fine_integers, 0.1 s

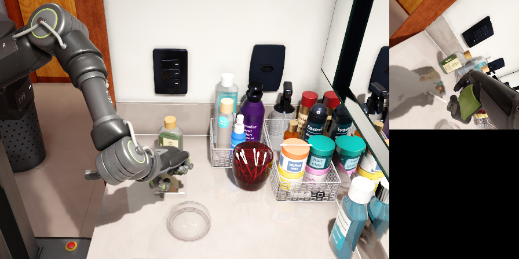R 511 -245 49, 31 10 -95, 32 93 20, 5, tips 19 37 97, 21 65 97, 6 50 71, -12 46 64, -26 44 58. Camera 552 -874 630, 1 82 -58, 100 0 1
51055,-24545,4875,5042,27989,2190,450,1852,3657,9744,2110,6454,9731,630,5001,7098,-1216,4636,6371,-2623,4359,5832

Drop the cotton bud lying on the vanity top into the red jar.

51057,-24242,4017,4987,27952,2238,467,1838,3657,9764,2083,6494,9754,628,5001,7113,-1217,4570,6312,-2621,4361,5849
